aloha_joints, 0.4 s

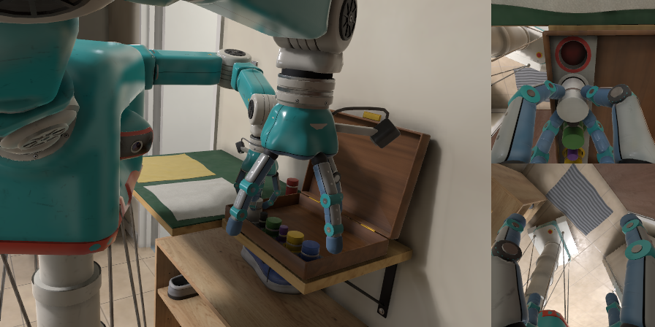R joints 122 91 -107 126 -65 82 25, 342 -332 240, -1 -1 -100, -90 -43 1, 126, tips 0 -73 123, 72 0 123, 0 72 123, -72 0 123. L joints 85 44 -84 112 -91 80 155, 383 121 70, -2 2 -100, 33 94 2, 29, tips 0 21 122, 21 0 122, 0 -21 122, -21 0 122. Torso joints 481. Base. Camera 226 -760 427, 14 95 -29, 99 -12 8
[1.485, 0.769, -1.465, 1.959, -1.585, 1.388, 2.712, 0.23, 0.000, 0.021, 0.122, 0.021, 0.000, 0.122, 0.000, -0.021, 0.122, -0.021, 0.000, 0.122, 2.125, 1.593, -1.873, 2.199, -1.138, 1.438, 0.445, 1.00, 0.000, -0.073, 0.123, 0.072, 0.000, 0.123, 0.000, 0.072, 0.123, -0.072, 0.000, 0.123, 0.481, 0.000, 0.000, 0.000]

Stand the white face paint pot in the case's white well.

[1.469, 0.763, -1.476, 1.956, -1.605, 1.377, 2.713, 0.11, 0.000, 0.013, 0.118, 0.008, 0.001, 0.116, 0.000, -0.009, 0.117, -0.010, 0.001, 0.117, 2.125, 1.593, -1.874, 2.199, -1.138, 1.438, 0.444, 1.00, 0.000, -0.073, 0.123, 0.072, 0.000, 0.123, 0.000, 0.072, 0.123, -0.072, 0.000, 0.123, 0.481, 0.000, 0.000, 0.000]
